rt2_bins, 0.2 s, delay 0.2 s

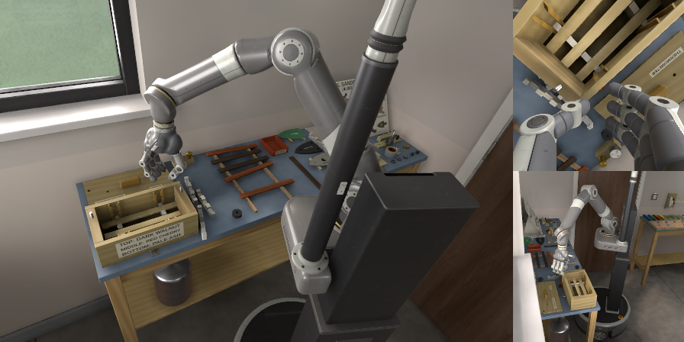R 354 536 141, -3 6 -100, 40 91 4, 26, tips 0 -26 176, 30 22 178, 0 23 179, -30 23 178. Base. Camera -500 416 866, 75 -17 -63, -13 -99 11

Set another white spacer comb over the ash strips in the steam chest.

0 143 116 129 131 125 158 212 128 128 128 128 128 128 128 128 128 128 128 128 128 128 128
